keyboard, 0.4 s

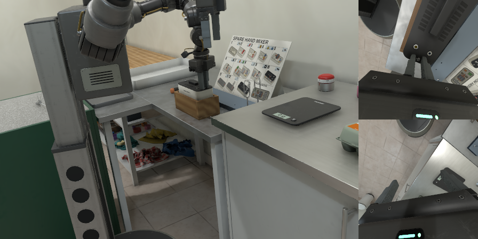R 75 169 1036, 0 100 0, 30 0 95, 110. L 56 429 1472, 0 100 -1, 76 1 65, 16. Base. Camera 568, -4 36 93, 99 12 0

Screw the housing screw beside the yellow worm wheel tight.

L> q26 x16
